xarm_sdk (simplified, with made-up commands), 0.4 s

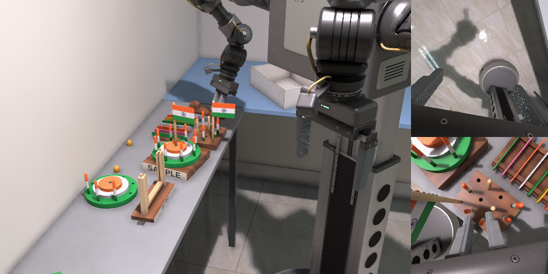R 56 -539 132, 40 -1 -92, -2 -100 0, 20. L 496 393 505, 0 0 -100, 0 -100 0, 110. Base. Camera 1019 827 908, -49 -73 -47, -83 56 -2
right.set_servo_cartesian([55.7, -539.1, 131.6, -179.8, -23.5, -1.4])
right.set_gripper_position(158)
left.set_servo_cartesian([496.1, 393.5, 505.1, -180.0, 0.0, 0.0])
left.set_gripper_position(850)
base.move(0.0, 0.0, 0.0)

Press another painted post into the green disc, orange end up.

right.set_servo_cartesian([50.6, -537.0, 119.4, -180.2, -24.3, -1.5])
left.set_servo_cartesian([495.3, 394.3, 505.7, -180.0, 0.0, 0.0])
base.move(0.2, 0.0, 0.0)
